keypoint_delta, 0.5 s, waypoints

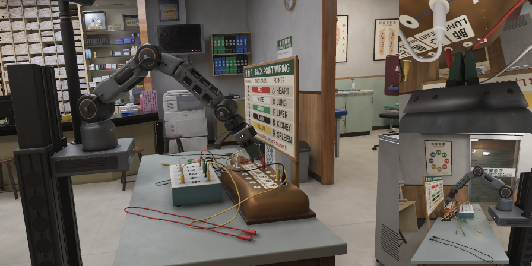R 185 268 1095, 50 86 -4, 7 0 100, 5. Base. Camera 390, -1 16 99, 100 6 0

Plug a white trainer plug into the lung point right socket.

R504511504498502505498501496 B500500500
